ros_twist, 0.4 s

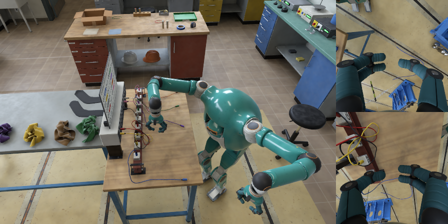R 498 -160 256, 1 0 -100, -75 66 -1, 24, tips 0 -22 129, 12 20 131, -12 20 131. L 395 488 270, 0 0 -100, 2 100 0, 24, tips 0 21 129, 12 -20 130, -12 -20 130. Base. Camera 928 621 1300, -39 -59 -70, -83 56 -1

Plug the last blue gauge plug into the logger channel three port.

right_twist: {linear: {x: -0.032, y: 0.217, z: -0.077}, angular: {x: 0.00, y: -0.01, z: 1.17}}
right_gripper: {position: 0.025}
right_thumb: {thumb_x: 0.000, thumb_y: 0.000, thumb_z: 0.000}
right_index: {index_x: 0.000, index_y: 0.000, index_z: 0.000}
right_middle: {middle_x: 0.000, middle_y: 0.000, middle_z: 0.000}
left_twist: {linear: {x: 0.000, y: 0.000, z: 0.000}, angular: {x: 0.00, y: 0.00, z: 0.00}}
left_gripper: {position: 0.024}
left_thumb: {thumb_x: 0.000, thumb_y: 0.000, thumb_z: 0.000}
left_index: {index_x: 0.000, index_y: 0.000, index_z: 0.000}
left_middle: {middle_x: 0.000, middle_y: 0.000, middle_z: 0.000}
cmd_vel: {linear: {x: 0.000, y: 0.000}, angular: {z: 0.000}}
